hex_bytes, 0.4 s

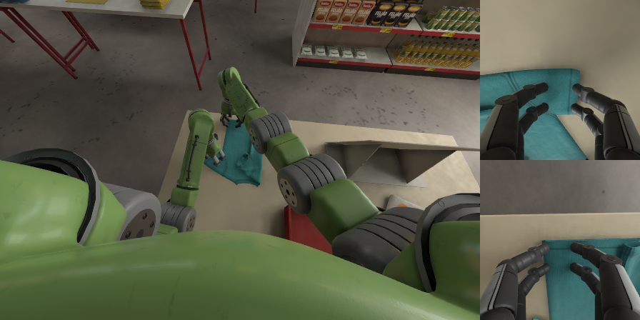R -38 675 529, 0 100 0, 99 0 -11, 32, tips 19 -24 147, 18 24 147, -18 24 147, -18 -25 146. L -123 667 324, 0 100 0, -78 0 62, 37, tips 18 26 146, 18 -26 146, -18 -26 146, -18 26 146. Base. Camera 692, 0 91 42, 100 0 0

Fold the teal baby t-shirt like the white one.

7F8800801800800800BEF8008008008008008008008008008008008007F87F0821800800800B52800800800800800800800800800800800800800800800
